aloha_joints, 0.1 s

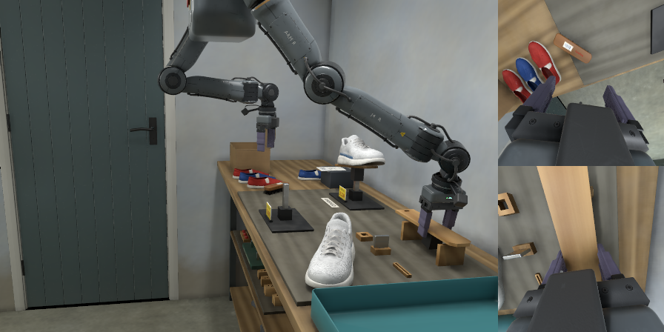R joints 30 5 26 36 -1 -70 -113, 534 -365 76, 0 17 -99, 100 0 0, 57. L joints -39 -4 5 128 6 -89 -45, 210 272 199, 0 0 -100, -55 -84 0, 94. Torso joints 727. Base. Camera -135 -1321 463, 17 96 -21, 99 -17 2
[-0.675, -0.065, 0.080, 2.230, 0.099, -1.555, -0.780, 1.00, 0.531, 0.093, 0.450, 0.635, -0.022, -1.227, -1.980, 0.61, 0.727, 0.000, 0.000, 0.000]

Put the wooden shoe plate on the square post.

[-0.675, -0.066, 0.081, 2.230, 0.099, -1.554, -0.781, 1.00, 0.415, 0.028, 0.443, 0.925, -0.027, -1.381, -1.958, 0.51, 0.727, 0.000, 0.000, 0.000]
